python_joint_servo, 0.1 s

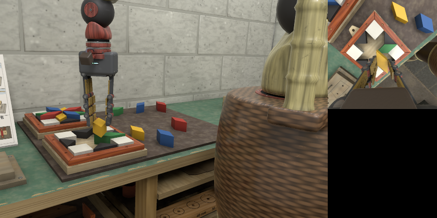R joints -30 13 38 100 -2 29 84, 480 243 977, 0 -1 -100, -80 -60 1, 34. Torso joints 343. Base. Camera -138 673 1186, 65 -73 -23, -74 -67 5
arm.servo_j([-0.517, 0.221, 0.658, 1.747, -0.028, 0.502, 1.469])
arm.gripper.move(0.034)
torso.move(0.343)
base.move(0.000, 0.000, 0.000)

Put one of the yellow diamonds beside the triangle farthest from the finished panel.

arm.servo_j([-0.546, 0.243, 0.654, 1.723, -0.009, 0.504, 1.518])
arm.gripper.move(0.025)
